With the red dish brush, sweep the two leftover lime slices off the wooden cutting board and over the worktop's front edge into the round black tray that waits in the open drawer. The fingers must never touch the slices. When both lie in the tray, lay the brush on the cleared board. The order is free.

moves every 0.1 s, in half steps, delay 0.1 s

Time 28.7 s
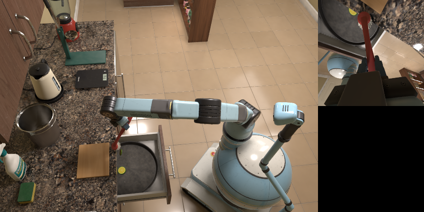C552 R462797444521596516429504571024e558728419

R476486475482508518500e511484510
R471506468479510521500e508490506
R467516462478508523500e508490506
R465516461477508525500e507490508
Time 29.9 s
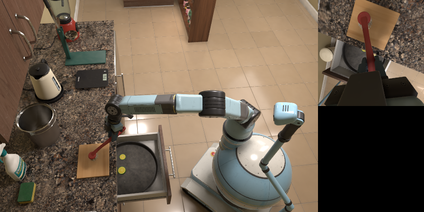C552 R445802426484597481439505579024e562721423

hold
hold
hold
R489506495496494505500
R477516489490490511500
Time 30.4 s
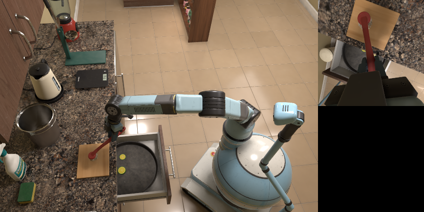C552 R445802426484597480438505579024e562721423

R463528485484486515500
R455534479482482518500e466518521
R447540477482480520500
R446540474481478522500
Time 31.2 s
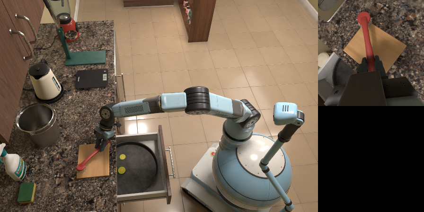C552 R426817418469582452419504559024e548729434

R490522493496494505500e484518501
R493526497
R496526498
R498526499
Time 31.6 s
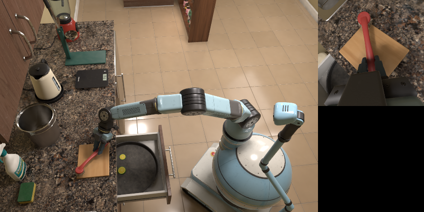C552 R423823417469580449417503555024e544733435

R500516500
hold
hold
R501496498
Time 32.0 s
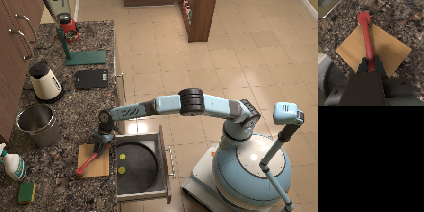C552 R423826417469580449417503555024e543734435

hold
hold
R501498498500500500523
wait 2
R502496501
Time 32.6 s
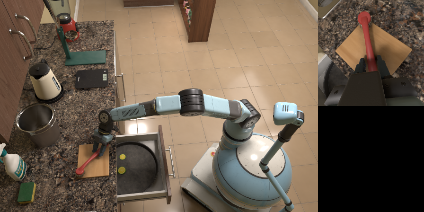C552 R423826417469580449417503555045e543734435

hold
hold
R503486504500500500506
R509466513
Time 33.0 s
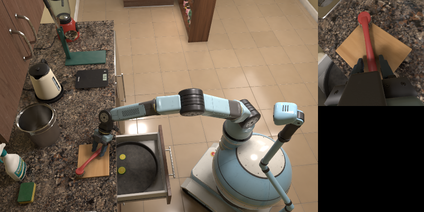C552 R423825417469580449417503555050e543734436

R520444527500500500519
R533428538e538452514
R543420545500500500525e548444516
R547424545e550444521
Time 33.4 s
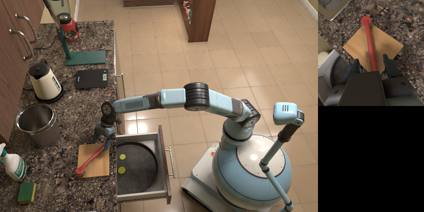C552 R428814423469580449417503556073e548727438

R543438540500500500516e543452521
R533454529
R519472516
R508486506
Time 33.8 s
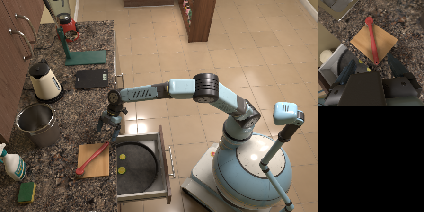C552 R436802431468580449417503556094e557717442

hold
hold
hold
hold
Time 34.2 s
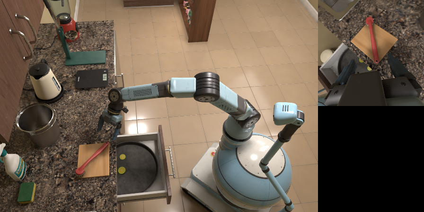C552 R437802431469580449417503556094e558716443

hold
hold
hold
hold
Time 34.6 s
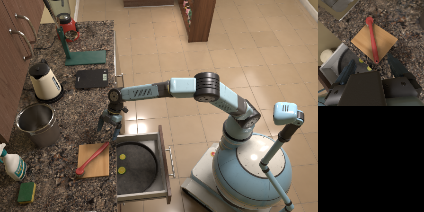C552 R437802431469580449417503556094e558716443

hold
hold
hold
hold
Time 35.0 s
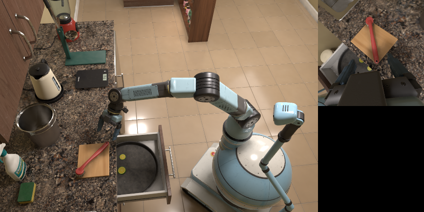C552 R437802431469580449417503556094e558716443

hold
hold
hold
hold
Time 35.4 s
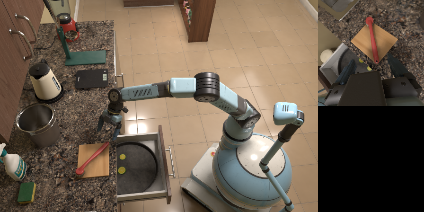C552 R437802431469580449417503556094e558716443

done
